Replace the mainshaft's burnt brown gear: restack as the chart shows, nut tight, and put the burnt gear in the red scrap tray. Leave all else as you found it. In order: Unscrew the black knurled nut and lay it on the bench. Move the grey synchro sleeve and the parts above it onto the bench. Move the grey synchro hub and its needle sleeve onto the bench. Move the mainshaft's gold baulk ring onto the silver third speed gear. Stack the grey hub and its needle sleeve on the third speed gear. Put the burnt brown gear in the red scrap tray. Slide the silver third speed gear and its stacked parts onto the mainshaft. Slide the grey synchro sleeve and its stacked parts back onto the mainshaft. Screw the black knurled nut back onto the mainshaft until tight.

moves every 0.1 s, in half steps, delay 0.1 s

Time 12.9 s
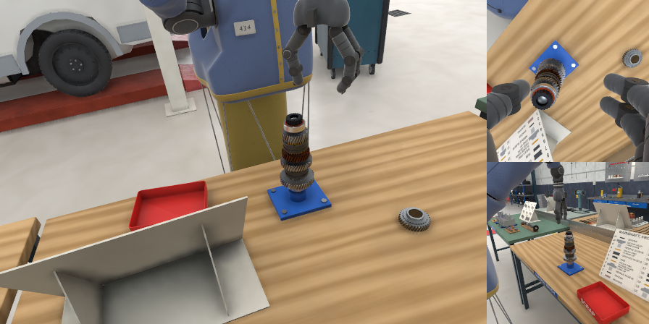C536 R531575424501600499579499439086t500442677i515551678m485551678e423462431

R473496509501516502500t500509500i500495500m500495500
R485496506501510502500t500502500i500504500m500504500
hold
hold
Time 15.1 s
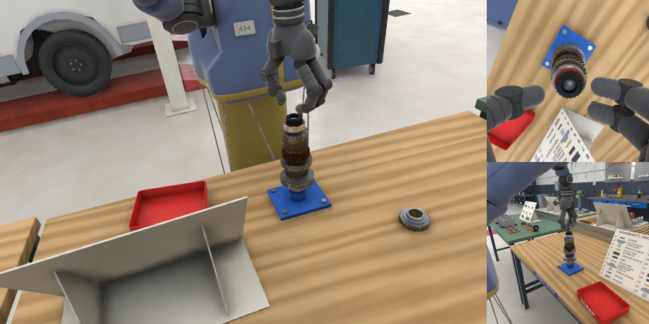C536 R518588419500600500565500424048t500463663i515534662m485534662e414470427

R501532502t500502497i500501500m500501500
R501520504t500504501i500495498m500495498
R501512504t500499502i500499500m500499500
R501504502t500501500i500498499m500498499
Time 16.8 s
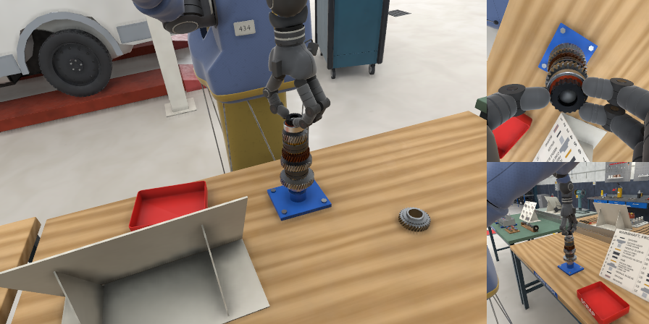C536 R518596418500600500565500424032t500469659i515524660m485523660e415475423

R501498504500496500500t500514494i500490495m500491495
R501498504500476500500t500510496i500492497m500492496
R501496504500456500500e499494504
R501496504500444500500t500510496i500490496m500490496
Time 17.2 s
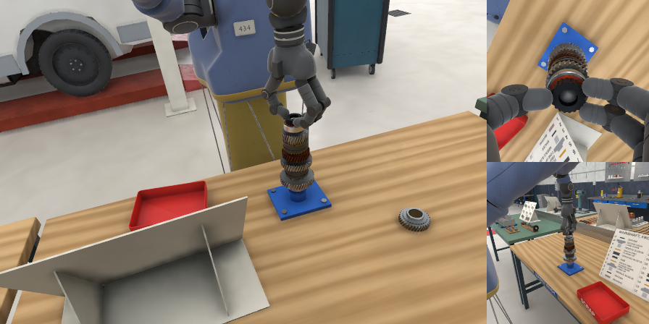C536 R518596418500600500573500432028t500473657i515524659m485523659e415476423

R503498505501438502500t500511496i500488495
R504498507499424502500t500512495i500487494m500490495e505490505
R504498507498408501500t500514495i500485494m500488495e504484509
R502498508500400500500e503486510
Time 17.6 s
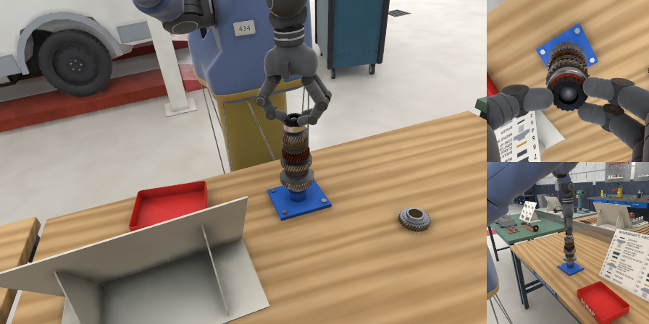C536 R518596418500600500597500475027t500473657i515525660m485522660e415473425

R502498508501400502500e502488508
R502498506498400501500e504488509
R502498506498400501500
R500498506498400501500e504490507
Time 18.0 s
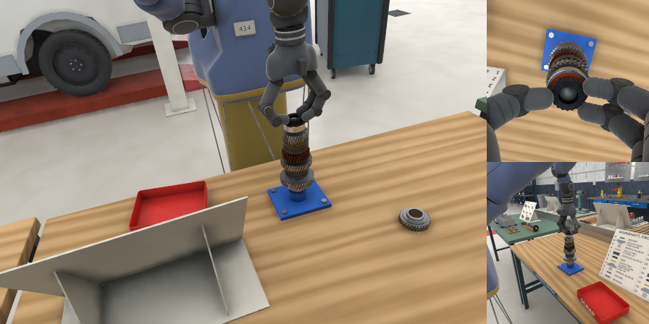C536 R518596418500600500589500546027t500473658i515524660m485522660e417469427

R500500506501402502500
R499500504501402502500e504486509
R499500504500402500500
R499500504498402501500e504486509
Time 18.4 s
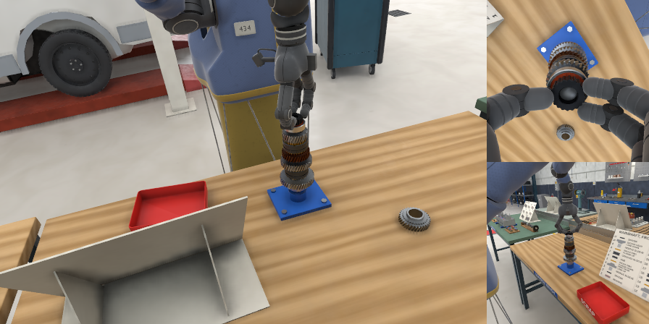C536 R519596418500600500527500596027t500473658i515524660m485522660e419465430

R499500502498402501500
R499500502499402502500e506484509
R498500501501402502500
R498500501501402502500e507484511
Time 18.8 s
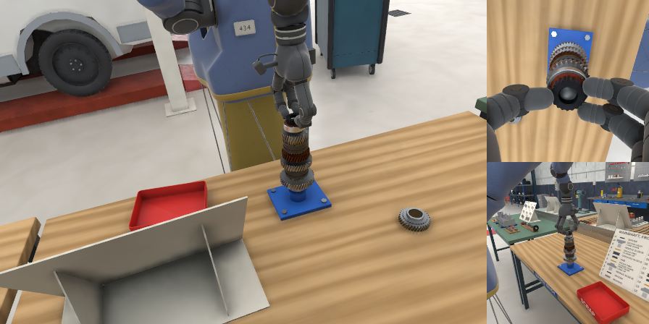C536 R519595418500600500464500593027t500473658i515524660m485522660e420462432

R498500501498402501500
R500500500498402501500e507484513
R500500500500402500500
R500500500500400500500e509484512
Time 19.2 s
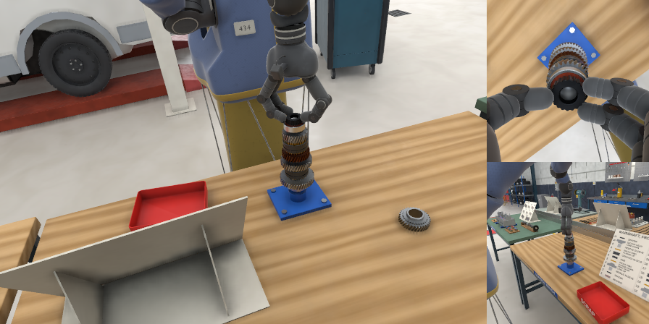C536 R519595419500600500411500546027t500474658i515525660m485522660e422458435

R501500498498402501500
R502500499498402501500
R502500499498402501500e509486512
R504500499500402500500
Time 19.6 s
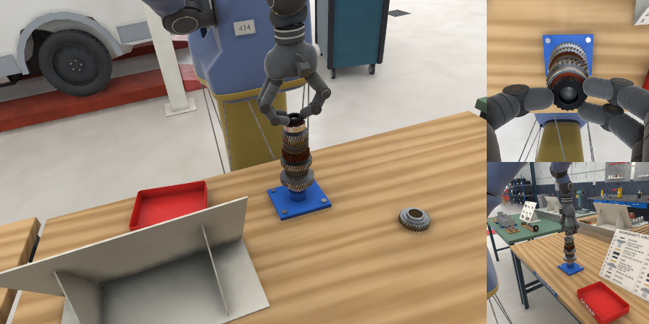C536 R518595419500600500403500475027t500474658i515525660m485522660e424455437

R504500499500402500500i500484493e514484513
R504500499498400501500
R504500501498400501500
R506500500498402501500e514486513
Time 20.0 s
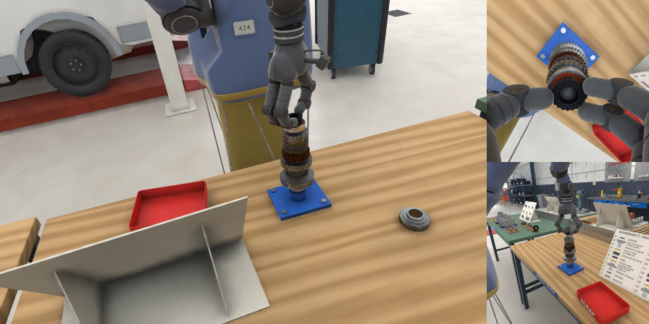C536 R518595419500600500445500417027t500474658i515525660m485522660e426450441

R506500500500420500500
R507500502500458500500
hold
hold
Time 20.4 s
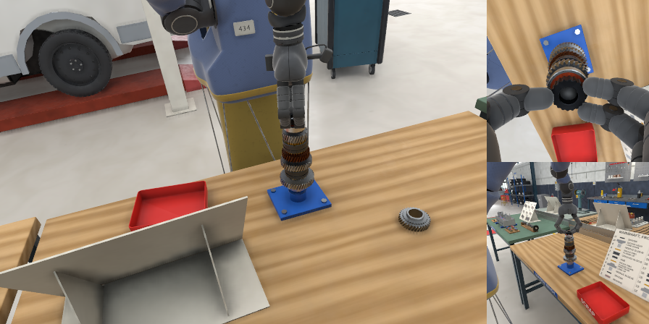C536 R518595418500600500487500401027t500474658i515525660m485522660e428447444

R507498502498498501500t500511496i500487494m500490495e498508492
Rt500504498i500495498m500496498e490516486
Rt500499500i500501500m500501500e485522481
R507498502500504500500t500498500i500502500m500502500e484522479
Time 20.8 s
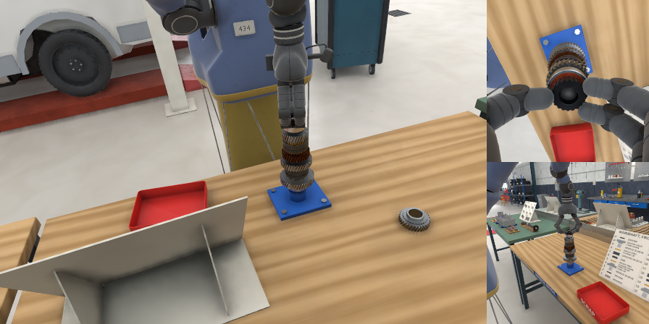C536 R518595418500600500488500401027t500473658i515525661m485522660e427449443

R507498502500524500500t500496500i500504500m500503500
R505498503500548500500t500495501i500504500m500504500
R503498503500572500500t500494502i500505500m500508500
R502498501500588500500t500497500m500508499e488520485
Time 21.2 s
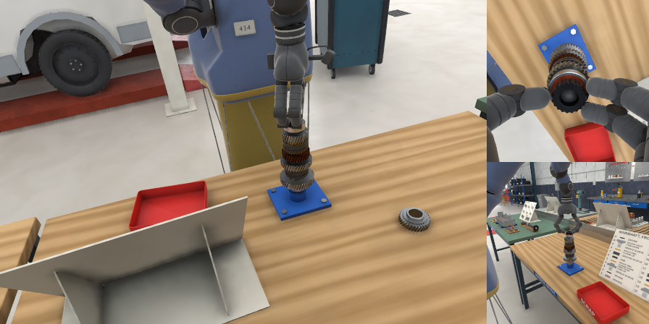C536 R519595419500600500464500407036t500469658i515529661m485527661e425452439

R500498500500596500500m500505499
R502498501500596500500t500501499i500500499m500501499e490520484
R502500501500596500500t500501500m500499500
R503500503500596500500e489520482
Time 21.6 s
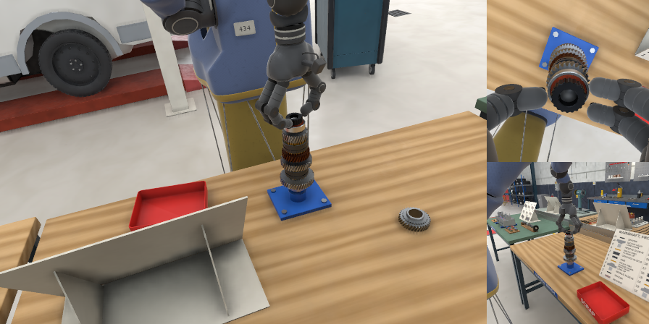C536 R518595418500600500412500453042t500467658i515531660m485532660e423456436

R502498501500598500500
R501498502500598500500e488520487
R501498502500598500500
R502496501500596500500e490520486
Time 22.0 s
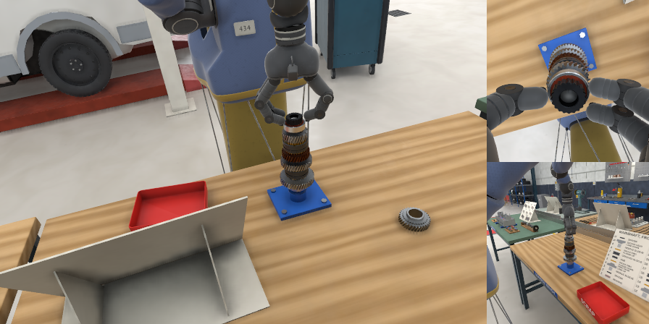C536 R518596418500600500403500524041t500468659i515531660m485532660e421460433

R502498501500596500500
R502498501500598500500e490520486
R501498502500596500500
R501498502500596500500e491518488
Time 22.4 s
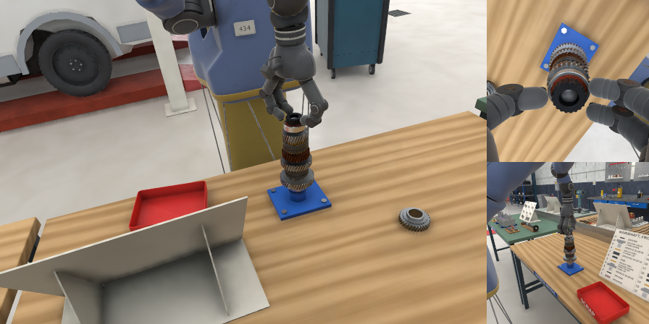C536 R519596418500600500444500583041t500468659i515531660m485532660e419464431

R501498504500596500500
R501498504500598500500
R501498504500598500500e491520488
R501498504500596500500
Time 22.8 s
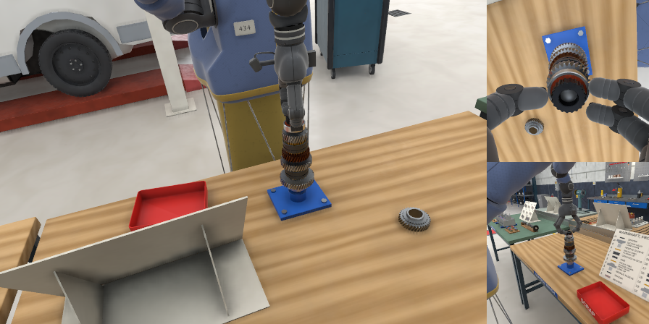C536 R518595418500600500513500599041t500468659i515531660m485532660e417468428

R501498504500596500500e493518489
R501498502500598500500
R501498502500598500500e493518489
R501498502500596500500e495508495
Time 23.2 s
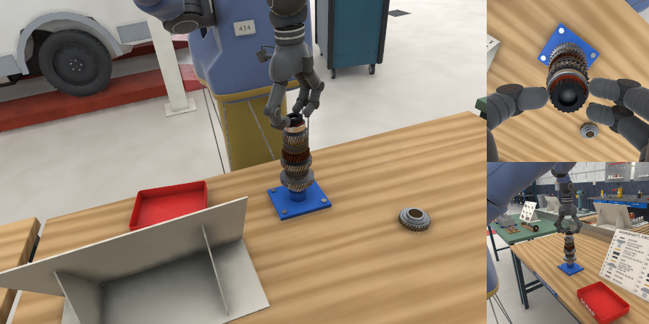C536 R518595418500600500576500566041t500468659i515531660m485532660e416471426

R503498503500592500500e498500501
R503498505500590500500
R501498504500592500500e492512494
R501498502499594498500
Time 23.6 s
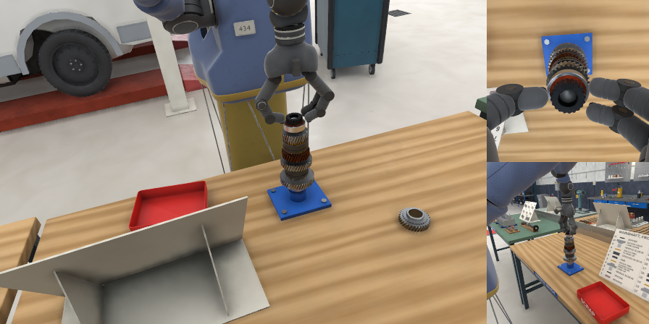C536 R518596418500600500600500502041t500468659i515531660m485532660e416472425

R503498503499596498500e491518490
R503498503500596500500
R503496503500590500500e496516491
R503498503500556500500
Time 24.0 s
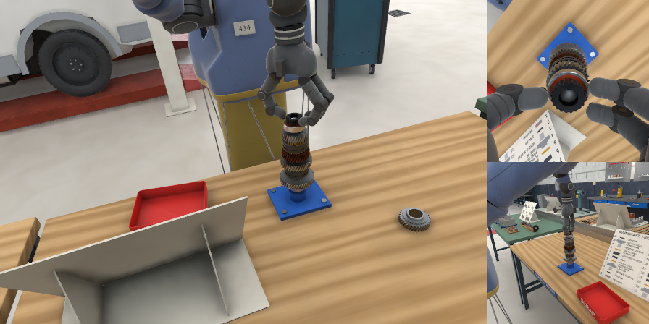C536 R518595418500600500577500436041t500468659i515531660m485532660e415475424

R501498504500520500500
hold
R501498502500500500500
Rt500504500i500496500m500496500
R501498502500498500500t500505500i500495500m500495500
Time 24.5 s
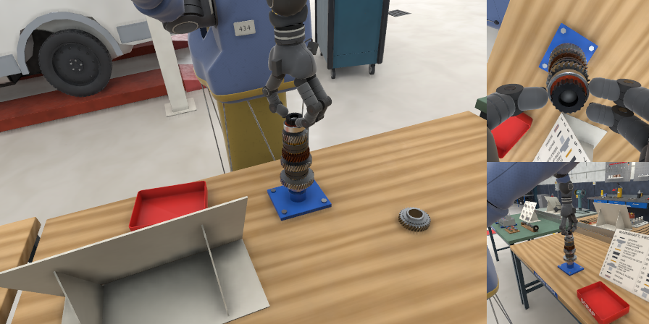C536 R518596418500600500565500424041t500468659i515531660m485532660e415476423

hold
Rt500503500i500495500m500495500
Rt500498500i500495500m500495500
Ri500499500
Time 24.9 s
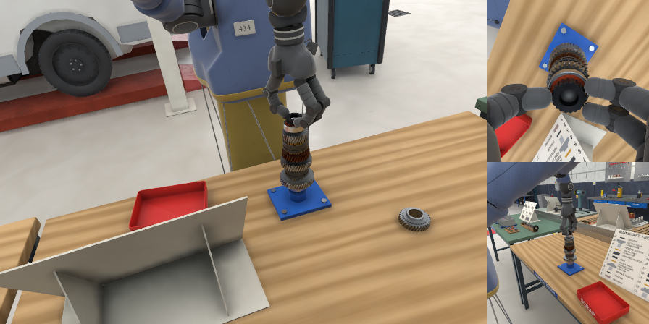C536 R518596418500600500566500425032t500472659i515526660m485526660e414476423

Ri500501500m500499500
Rt500506498i500496498m500497498
R501498504500494500500t500511496i500492497m500493497
R501498502500462500500t500507497i500494498m500495498
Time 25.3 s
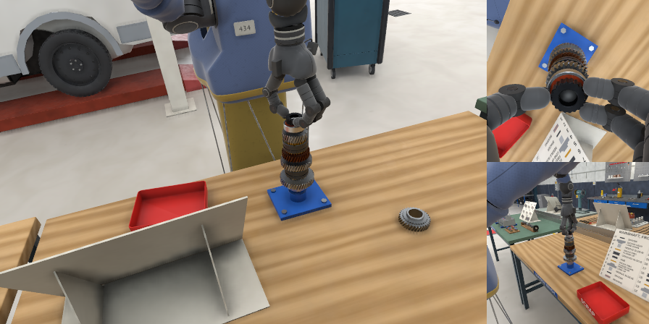C536 R518596418500600500566500425031t500471658i515525660m485524660e414476423

R501496502500424500500t500507497i500493498m500494498e500490506
R501496502498406501500t500508496i500492497m500493497
R501496502498402501500t500510496i500491496m500491496e503486510
R501496502501402502500t500511495i500489495m500490495
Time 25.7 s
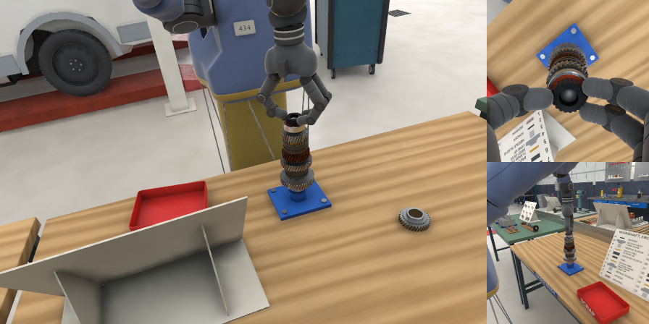C536 R518596418500600500593500462028t500473658i515524660m485524660e415474424

R501498502501402502500t500513494i500488495m500488495e504486509
R502498501498402501500
R501496502498402501500t500512494e504486509
R501498502501402502500
